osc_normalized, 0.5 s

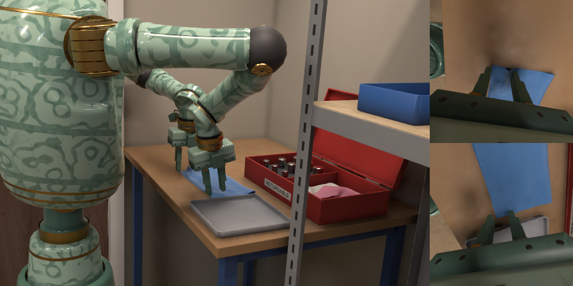R 365 -135 33, 20 8 -98, 98 -2 20, 28. L 369 96 22, 0 9 -100, 100 0 0, 38. Base. Camera -117 -1176 449, 40 88 -25, 91 -40 5

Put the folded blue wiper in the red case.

[-0.083, 0.002, 0.217, 0.000, 0.000, 0.000, 0.49, -0.011, -0.001, 0.210, 0.000, 0.000, 0.000, 0.31, 0.000, 0.000, 0.000]
